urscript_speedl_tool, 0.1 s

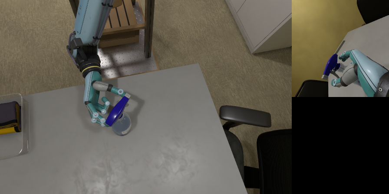R -53 518 146, 85 0 -52, -52 11 -85, 75, tips 15 2 125, 24 92 126, 6 92 125, -10 40 66, -21 39 59. Camera 719, 6 94 34, 100 -6 0

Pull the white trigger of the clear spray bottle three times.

speedl(in_tool([-0.001, 0.000, 0.015, 0.00, 0.00, 0.00]), a=5)
rq_move(46)
set_thumb([0.000, 0.000, 0.000])
set_index([0.000, 0.000, 0.000])
set_middle([0.000, 0.000, 0.000])
set_ring([0.000, 0.000, 0.000])
set_little([0.000, 0.000, 0.000])
